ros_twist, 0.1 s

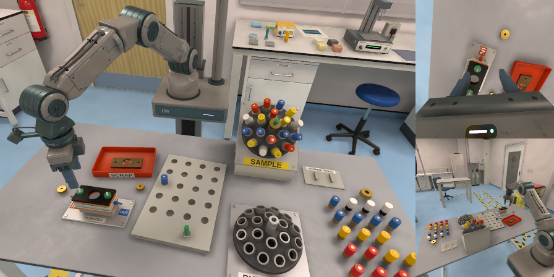R 692 -192 131, 0 0 -100, -93 -38 0, 61. Camera 1119 183 653, -77 -4 -63, -9 99 5

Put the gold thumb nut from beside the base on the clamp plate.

twist: {linear: {x: -0.058, y: -0.159, z: -0.041}, angular: {x: 0.01, y: -0.01, z: 1.68}}
gripper: {position: 0.042}
